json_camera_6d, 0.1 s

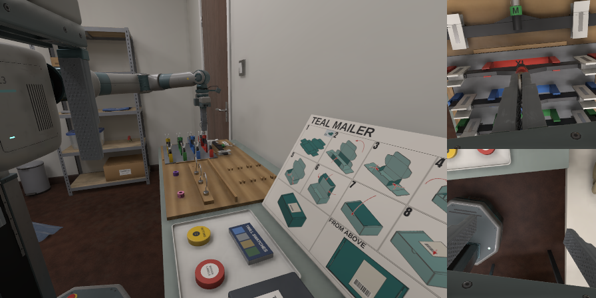R -164 22 203, 2 96 29, 6 29 -96, 128. L -103 -110 1137, 2 96 29, 35 26 -90, 3. Base. Camera 352, -3 -96 -29
{"right": {"position": [-0.164, 0.022, 0.203], "rotation": [0.998, -0.039, 0.048, 0.058, 0.288, -0.956], "gripper": 0.128}, "left": {"position": [-0.103, -0.110, 1.137], "rotation": [0.938, -0.122, 0.325, 0.346, 0.263, -0.901], "gripper": 0.003}, "base": [0.000, 0.000, 0.000]}

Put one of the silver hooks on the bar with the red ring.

{"right": {"position": [-0.164, 0.022, 0.203], "rotation": [0.998, -0.038, 0.048, 0.057, 0.288, -0.956], "gripper": 0.128}, "left": {"position": [-0.103, -0.110, 1.137], "rotation": [0.999, -0.020, -0.032, -0.025, 0.287, -0.958], "gripper": 0.000}, "base": [0.000, 0.000, 0.000]}
